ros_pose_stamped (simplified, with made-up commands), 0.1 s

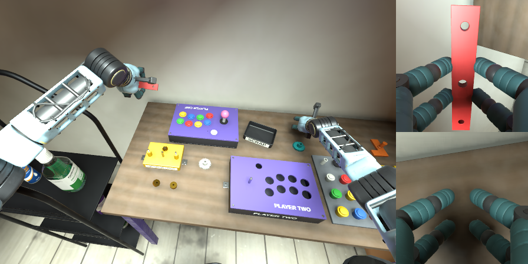R 640 -550 44, 65 -30 -70, -41 -91 0, 14, tips 19 -15 131, 19 15 131, -19 15 131, -19 -15 131. L 696 133 283, 70 -9 -71, -69 20 -70, 16, tips 19 17 130, 19 -15 130, -19 -16 130, -19 16 131. Base. Head -7 50. Camera 131 -10 681, 63 -8 -77, -12 -99 0
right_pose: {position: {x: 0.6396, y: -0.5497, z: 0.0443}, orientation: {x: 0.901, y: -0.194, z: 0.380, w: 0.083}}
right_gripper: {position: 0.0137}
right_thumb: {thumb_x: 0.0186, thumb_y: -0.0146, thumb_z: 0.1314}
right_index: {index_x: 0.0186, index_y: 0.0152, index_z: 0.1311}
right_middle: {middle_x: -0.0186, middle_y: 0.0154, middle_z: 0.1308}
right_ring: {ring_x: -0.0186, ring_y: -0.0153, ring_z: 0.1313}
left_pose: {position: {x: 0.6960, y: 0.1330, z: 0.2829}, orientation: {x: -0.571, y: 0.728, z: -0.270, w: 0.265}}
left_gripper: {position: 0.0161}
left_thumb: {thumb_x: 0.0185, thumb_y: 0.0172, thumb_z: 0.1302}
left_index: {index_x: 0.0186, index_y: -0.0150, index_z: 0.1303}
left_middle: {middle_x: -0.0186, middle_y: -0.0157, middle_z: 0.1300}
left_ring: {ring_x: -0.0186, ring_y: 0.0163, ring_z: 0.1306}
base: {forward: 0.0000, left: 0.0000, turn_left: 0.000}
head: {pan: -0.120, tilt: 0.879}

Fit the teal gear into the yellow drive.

right_pose: {position: {x: 0.6392, y: -0.5496, z: 0.0658}, orientation: {x: 0.900, y: -0.194, z: 0.380, w: 0.082}}
right_gripper: {position: 0.0140}
right_thumb: {thumb_x: 0.0186, thumb_y: -0.0153, thumb_z: 0.1313}
right_index: {index_x: 0.0186, index_y: 0.0152, index_z: 0.1313}
right_middle: {middle_x: -0.0186, middle_y: 0.0159, middle_z: 0.1311}
right_ring: {ring_x: -0.0186, ring_y: -0.0152, ring_z: 0.1314}
left_pose: {position: {x: 0.6958, y: 0.1328, z: 0.2831}, orientation: {x: -0.571, y: 0.728, z: -0.271, w: 0.265}}
left_gripper: {position: 0.0015}
left_thumb: {thumb_x: 0.0186, thumb_y: 0.0045, thumb_z: 0.1252}
left_index: {index_x: 0.0186, index_y: 0.0060, index_z: 0.1203}
left_middle: {middle_x: -0.0186, middle_y: 0.0070, middle_z: 0.1183}
left_ring: {ring_x: -0.0186, ring_y: -0.0061, ring_z: 0.1205}
base: {forward: 0.0000, left: -0.0002, turn_left: 0.000}
